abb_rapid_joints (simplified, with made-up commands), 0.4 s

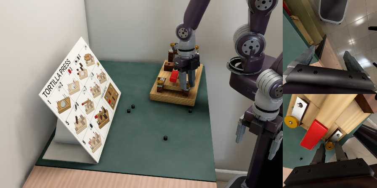R joints 56 -4 38 126 15 27 -147, 197 -349 951, 4 15 -99, -97 23 0, 32. L joints -31 10 35 103 0 32 31, 350 14 954, 0 0 -100, 0 100 0, 94. Torso joints 721. Base. Camera 1078 224 1602, -61 -57 -56, -68 73 -1
T_ROB_R: MoveAbsJ [56.5,-4.1,38.1,126.1,15.0,26.7,-147.1], v10, fine, tool0;
T_ROB_R: g_MoveTo 32.4;
T_ROB_L: MoveAbsJ [-31.0,10.0,34.8,103.1,0.1,32.1,30.9], v10, fine, tool0;
T_ROB_L: g_MoveTo 94.0;
Set_torso [721.2];
Set_base [0.0,0.0,0.0];

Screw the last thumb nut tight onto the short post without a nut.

T_ROB_R: MoveAbsJ [51.5,-6.5,37.3,130.1,3.8,20.0,-132.0], v50, fine, tool0;
